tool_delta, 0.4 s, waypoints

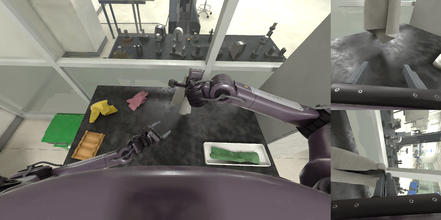R 123 417 444, 9 45 89, 8 -89 45, 2. L -11 704 310, 66 38 65, 71 0 -71, 79. Base. Head 0 58. Camera 1622, 0 85 53, 100 0 0

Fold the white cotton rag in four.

R501500499500500500498 L500500500 B499500500
